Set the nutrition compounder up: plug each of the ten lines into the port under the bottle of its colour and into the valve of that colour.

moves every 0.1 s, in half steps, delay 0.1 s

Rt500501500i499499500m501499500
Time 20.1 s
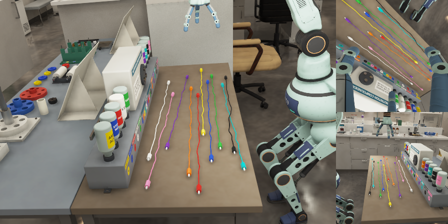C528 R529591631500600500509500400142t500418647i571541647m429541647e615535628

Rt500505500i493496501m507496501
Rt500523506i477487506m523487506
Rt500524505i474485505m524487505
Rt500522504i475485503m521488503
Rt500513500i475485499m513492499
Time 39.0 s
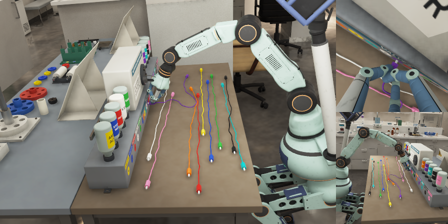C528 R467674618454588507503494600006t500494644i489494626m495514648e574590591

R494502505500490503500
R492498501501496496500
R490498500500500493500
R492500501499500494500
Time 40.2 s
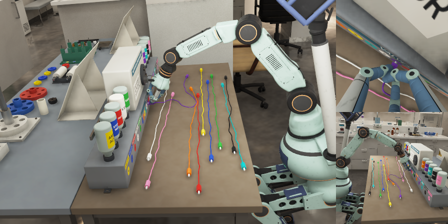C528 R466674618452587505498493600006t500494644i489494626m495514648e574590592

Rt500484498m490507499
Rt500487501m492502500
R502500501t500495503m496496500
Rt500500503m498493500
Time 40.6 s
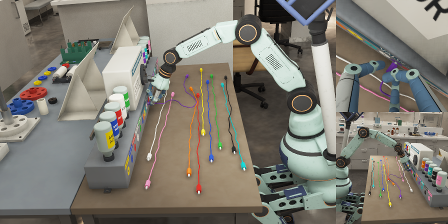C528 R466674618452587505498493600026t500473644i489494627m484518647e574591592

Rt500504501m499494500
Rt500505500m500496500
hold
Rt500501500m500497499
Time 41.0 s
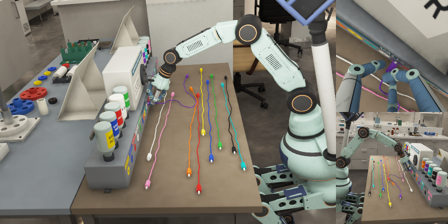C528 R466674618452587505498493600022t500477646i489494627m482512647e574591592

Rm500496499
Rm500495498
hold
hold
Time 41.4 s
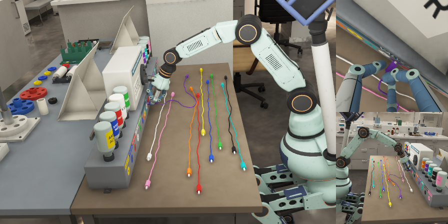C528 R466674618452587505498493600021t500477646i489494627m482509646e574591592

Rm501499500
R506498499502498501500m501501501
R517492498503494500500m501503502
R522488497511476499500m501504502
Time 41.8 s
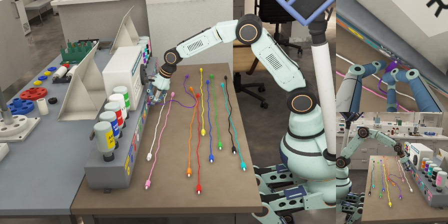C528 R467674618451587505497492600021t500477646i489494627m482509646e575590592

R521488499527450498500m500501500
R516492499539428495500
R511494499545416494500
R507496500549408495500
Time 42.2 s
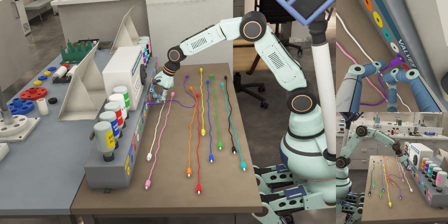C528 R471672618452588504457472586021t500477646i489494627m483511647e578587591

R504498501550408493500
R500500500548412494500
R498502499542420494500
R500500500530446498500
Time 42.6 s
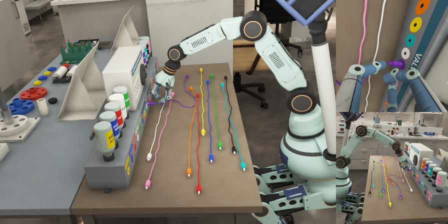C528 R471672618453588503416454528021t500477646i489494627m482511647e579587591

R500500500514474498500
hold
hold
R500498500500500500500
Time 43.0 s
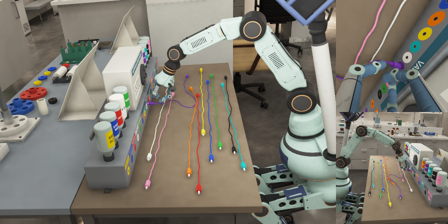C528 R471672618453588503412453507021t500477646i489494627m482511647e578587591

hold
R500500500
Rt500503501i501501502m500499501
Rt500516501i503503509m501498503
Rt500536496i513511522m502498507
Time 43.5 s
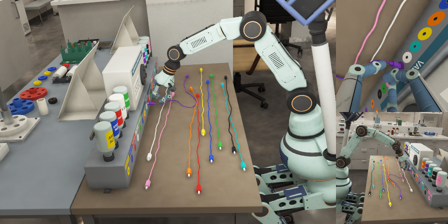C528 R471672618453588503412453507020t500478647i490494627m482511647e579587591

Rt500546486i518515524m503498507
Rt500541482i520514518
Rt500532482i519508512m504497501
Rt500523485i513500506m504498500
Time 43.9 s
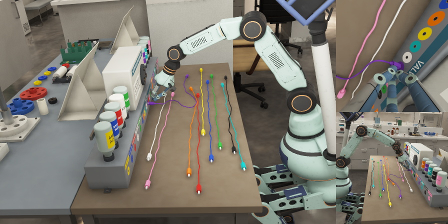C528 R471672618453588503412453507014t500507648i491513646m480511656e579587591

Rt500509494m504498499
Rt500506495i512493499m505498492
Rt500497498i514494486m505498476
Rt500490500i521494469m501502460
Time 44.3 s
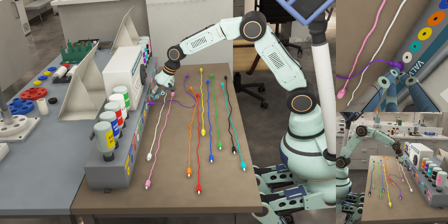C528 R471672618453588503412453507015t500510646i491518647m485506654e579587591

Ri520495468m496506461
Rt500494500i515498478m497505477
Rt500495501i510501491m497502490
Ri506500497m498501497
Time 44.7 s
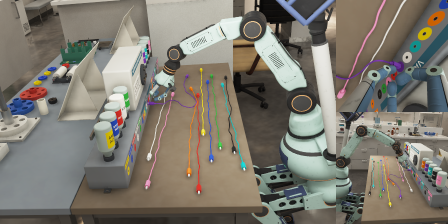C528 R472672618453588503412453507006t500501646i510511611m486508612e579587591

Rt500498501i504499499
hold
Rt500501500
R498504499i501499500
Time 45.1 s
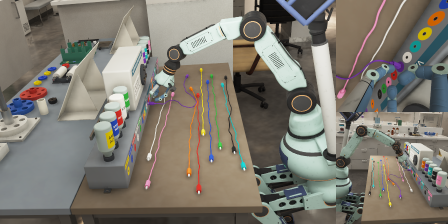C528 R471672618453588503412453507010t500498646i516511609m484509609e579587591

R498506499502500501500
R498508499t500501500
R500508500
R500508500
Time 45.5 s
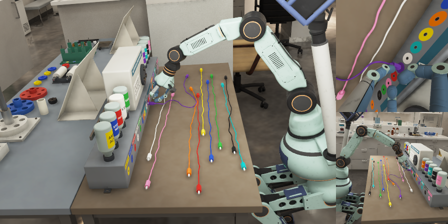C528 R471673617453588504412453507009t500500646i517510609m484509609e578588591

hold
R497500500
R494500501
R492500501
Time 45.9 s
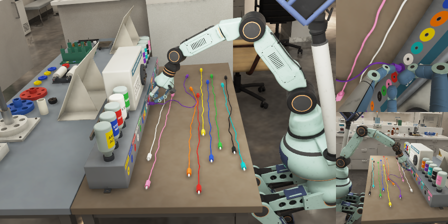C528 R471674617453588504412453507009t500500646i517510609m484509609e578588591

R492498504
R492496504
R489496504
R488496503t500503499
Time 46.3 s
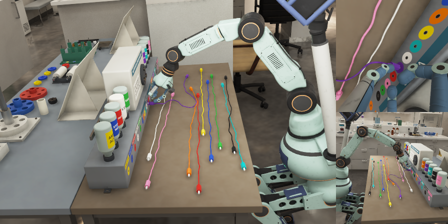C528 R470673618453588504412453507011t500497648i517510609m484509609e577589591

R485492503t500505498
R483492502
R482496501t500509496
R482500501
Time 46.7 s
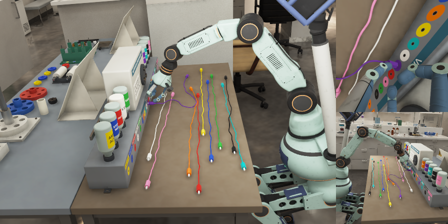C528 R468671618454589504412454507015t500491651i517510609m484509609e576590592

R482500501t500511495
R482502501t500518492
R480502500t500520490
R479502501t500522489
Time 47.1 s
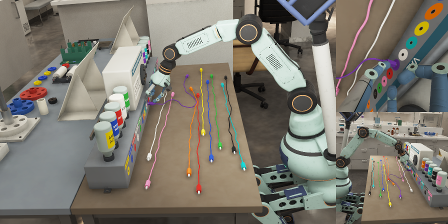C528 R467671619455589504411454507018t500487653i517510609m484509609e574590592

Rt500524488
R480502500t500527486
Rt500528485
R479502501t500530483
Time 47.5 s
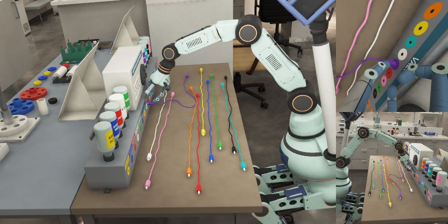C528 R466670619455589504411455507016t500489652i517510609m484509609e574591592

Rt500524486
Rt500525485
R479504501t500528483
R490508500t500529481
R514514498t500530480
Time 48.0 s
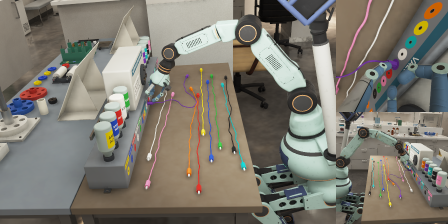C528 R467671619455589504411455507016t500490651i517510609m484509609e573591592

R522508497
R517486498t500523482
R510482500t500493506
Rt500486512
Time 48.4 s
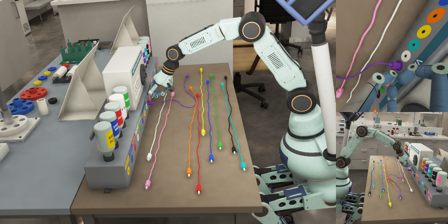C528 R470671618453588504412453507023t500521631i517510609m484509609e578588591

Rt500485512
Rt500488507
Rt500493504
Rt500499498i491494503m509495503
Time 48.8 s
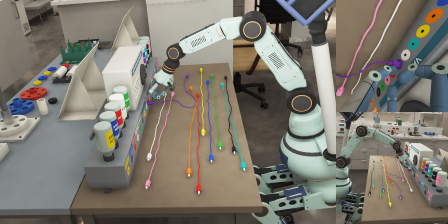C528 R471670618453588504412453507011t500502645i517510609m484509609e578587591

Rt500490501
Rt500482503i491494503m509495503
Rt500483503i490495502m510494502
Rt500487501i490495501m509495502
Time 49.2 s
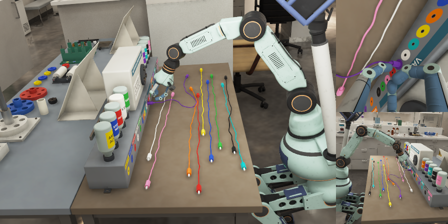C528 R471670618453588504412453507004t500489647i508504613m492505614e578587591

Rt500495499i489495501m508496503
Rt500499498i489496501m507498504
Rt500503497i488497501m506500505
Rt500504496i488497500m505501505
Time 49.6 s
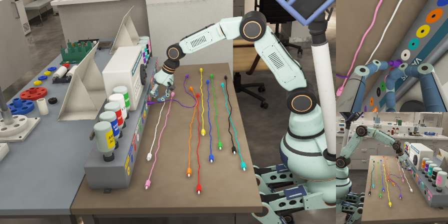C528 R471670618453588504412453507005t500482646i506500623m492501624e578587591

Rt500504496i488497500m503502506
Rt500503497i488496500m502503506
Ri488496499m502503506
Ri488495496m501503506
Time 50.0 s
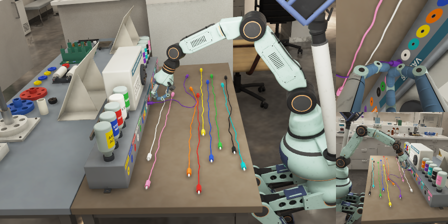C528 R471670618453588504412453507002t500485642i501498632m490503634e578587591

R504492498m500502506
R508476496500500503500i495499497m497502506
R509468484499498504500m495503506
R507472465496496502500m495503505
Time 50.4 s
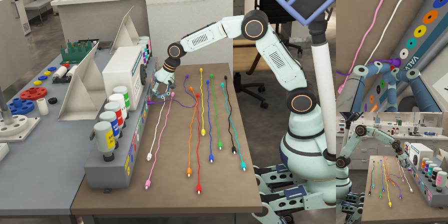C528 R472667617452588504413452507010t500487641i490494627m488507642e580586590

R504478442493492500500
R499488426491490498500m498501502
R496494414488486496500
R494500402485484493500
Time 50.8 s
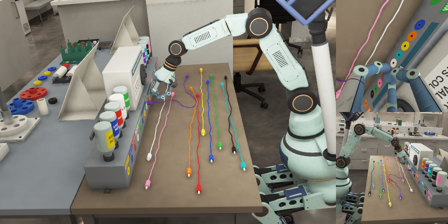C528 R472663604452588496412452504013t500487641i490494627m483510646e583584588

R492502398482484491500
R492502393479484491500t500499501
R490504394479482491500
R489506396480482490500
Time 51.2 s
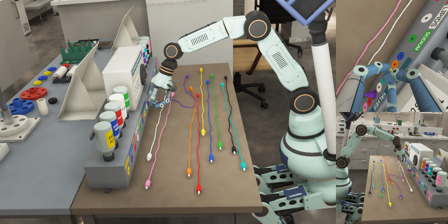C528 R471663581459589479409458499013t500487642i490494627m483510647e580586585

R489506396480482490500
R489508393480482490500
R490508394480480493500t500499501
R490510394480480493500
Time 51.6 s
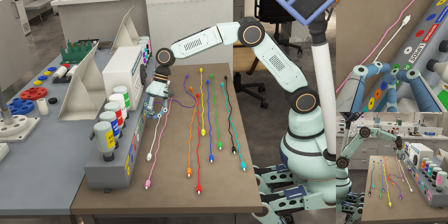C528 R469665558470587462407464492014t500486642i490494627m483510647e573590582

R491510397482482491500
R490512404485482493500t500499501
R491516413486484495500
R493522424488486496500
